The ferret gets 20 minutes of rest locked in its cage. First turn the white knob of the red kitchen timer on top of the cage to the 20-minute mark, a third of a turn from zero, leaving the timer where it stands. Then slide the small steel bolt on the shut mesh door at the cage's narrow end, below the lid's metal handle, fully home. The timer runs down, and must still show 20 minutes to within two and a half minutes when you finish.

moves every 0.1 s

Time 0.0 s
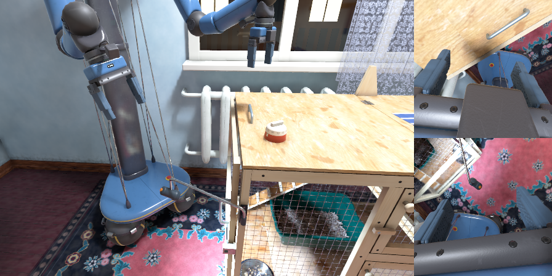C529 R444558394534594491445512418094e380524464 L549544477500600500424500435094e488511523

R500501500 L500501500
L502500497498502498500
L506499491494505496500
L511497481488511493500
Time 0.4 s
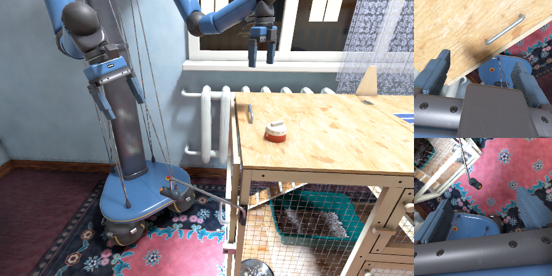C529 R444558394534594491444512418094e380524464 L550544474504600493420499439094e488512523

L517493471482518490500
L519484463480525491500
L518474459481532494500
L516466458483536498500
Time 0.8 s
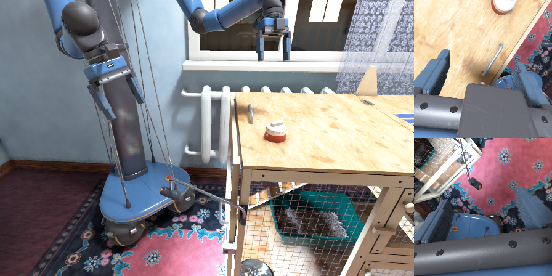C529 R443558394534594491445512418094e380524464 L558535457504593463403496477094e492509523

L514461459485538500500
L511461462486536499500
L508465468486532499500
L506473476488524499500
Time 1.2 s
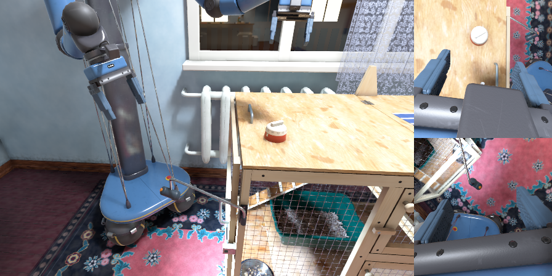C529 R444558394534594491445512418094e380524464 L563519442482584448404497529094e507493515

L503482485492515499500
L501491493496508499500
hold
hold
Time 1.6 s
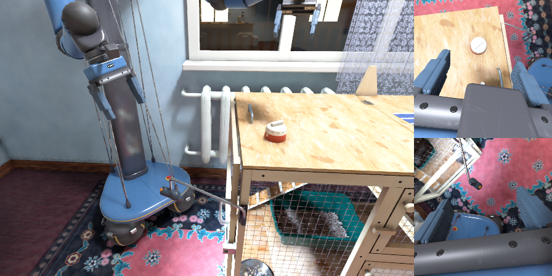C529 R444558394534594491445512418094e380524464 L563515439477581446408500539094e511487513

hold
hold
L500501499
L500502499
hold
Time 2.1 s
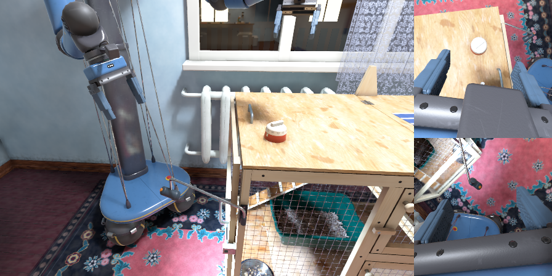C529 R444558394534594491445512418094e380524464 L563515439477581446408500539094e511487513

hold
hold
R500502500 L500503500
R499506500e500505499 L500506500e500504500
R499512500e500511499 L499511500e500510500
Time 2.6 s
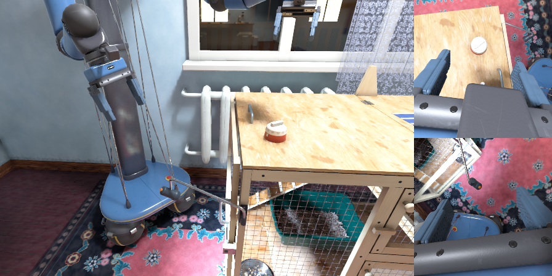C529 R443559394534594491445512418094e380524464 L563517439477581446408500539094e511488513

R500516500e501516499 L500516500e501515500
R501520500e501519499 L500520500e501518500
R500524500e500521500 L500524500e500520500
R500527500e500521500 L500527500e500521500
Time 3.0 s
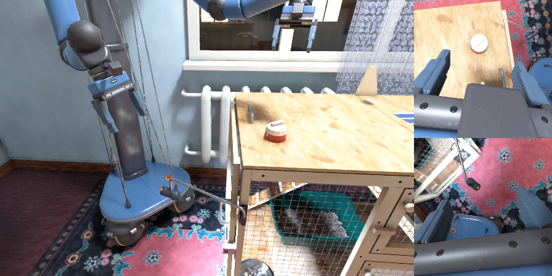C529 R443569394534594491445512418094e380532464 L563527439477581446408500539094e511496513

R500526500e500521500 L500526500e500521500
R500523500e500521499 L500523500e501520500
R499521500e500521499 L500521500e501519500
R500521500e500520499 L500521500e501519500
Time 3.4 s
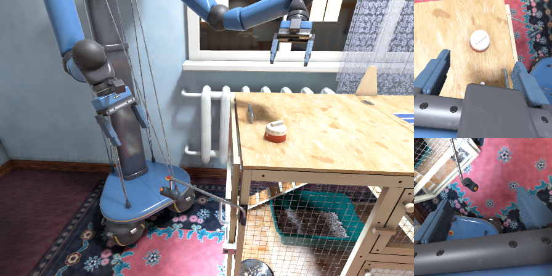C529 R443579394534594491445512418094e379542464 L563537439477581446408500539094e511505513

R500521501e501520499 L500520500e501519500
R500521501e501520499 L500520500e501519500
R500522500e500520499 L500522500e501519500
R500521500e501520499 L500521500e501519500
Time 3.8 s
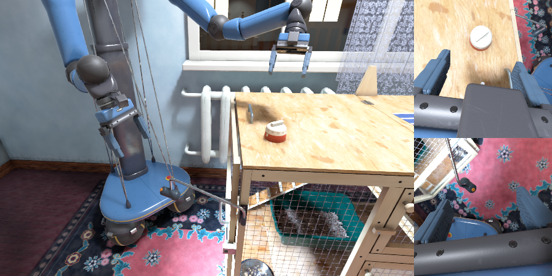C529 R444588394534594491445512418094e379551464 L563546439477581446408500539094e511514513

R500521500e501520499 L500521501e501520500
R500522500e500520499 L500521500e501519500
R500521500e501520499 L500521500e501519500
R499521500e500520499 L500521500e501519500
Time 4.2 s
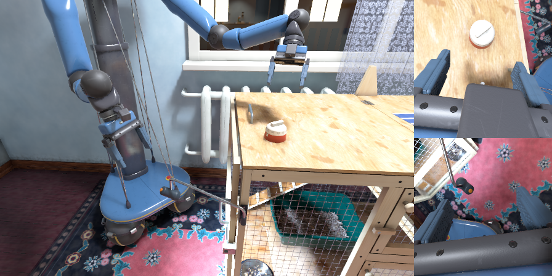C529 R444597394534594491445512418094e379560464 L563555439477581446408500539094e511524513

R500521500e500520499 L500521500e501519500
R500520500e501520499 L500520500e501519500
R500521500e501520499 L500521500e501520500
R500522500e501520499 L500521500e501519500
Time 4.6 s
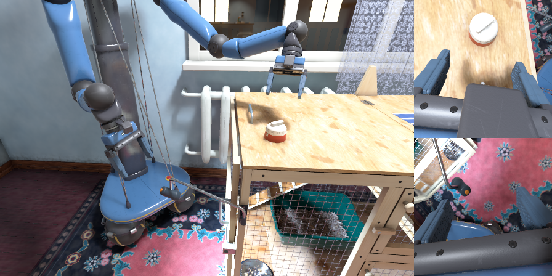C529 R444606394534594491445512418094e379569464 L563564439477581446408500539094e511533513

R500521500e500520499 L500521500e501519500
R500519500e501520499 L500520500e501519500
R500516500e501520498 L500516500e501518499
R500512500e501516498 L500511500e501514499
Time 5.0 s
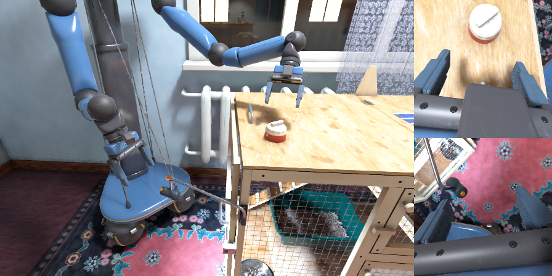C529 R444613394534594491445512418094e380578464 L563571439477581446408500539094e511541513

R500506500 L500506500
hold
hold
hold
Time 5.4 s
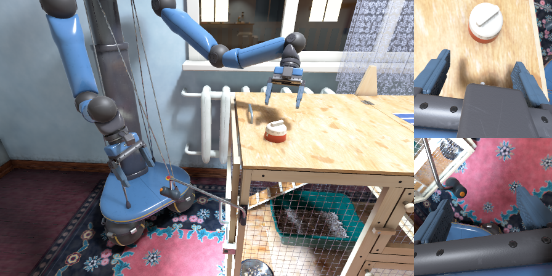C529 R444614394534594491445512418094e380580464 L563572439477581446408500539094e511543513

hold
L499502499
L496504491499500500500
L492507480498500501500
L488511469497501502500
